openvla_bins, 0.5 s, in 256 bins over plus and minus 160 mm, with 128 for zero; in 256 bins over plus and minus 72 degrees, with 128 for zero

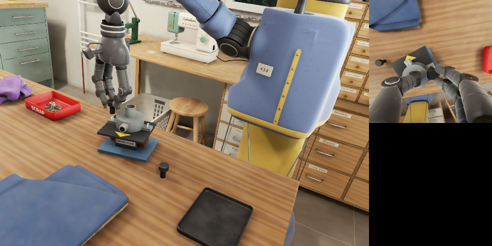R -203 -68 796, -12 88 47, -72 -40 56, 16, tips 0 -19 176, 15 19 178, -15 18 178. Camera 1285, 11 -88 -46

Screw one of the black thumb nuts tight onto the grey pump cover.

128 134 133 128 128 128 2 128 128 128 128 128 128 128 128 128
